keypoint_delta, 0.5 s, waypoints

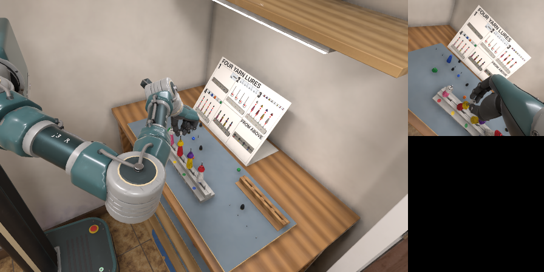R -26 577 674, -5 100 -2, 72 5 69, 7, tips 15 34 124, 24 58 126, 7 56 126, -10 41 62, -22 39 56. Camera 750, 6 66 75, 100 -10 0

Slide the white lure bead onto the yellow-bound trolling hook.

R491504496526502510516499500t500504499i500498500m500498499r500500500l500500500
